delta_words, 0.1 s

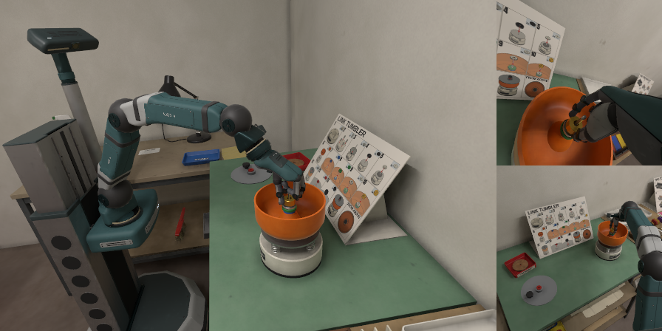R 73 385 579, 7 99 10, 83 0 -56, 4, tips 1 34 125, 30 61 125, 7 45 68. Camera 575, -4 44 90, 100 8 0

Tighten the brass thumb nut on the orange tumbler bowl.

R right 0 close 3t514511497i493488495m500500500
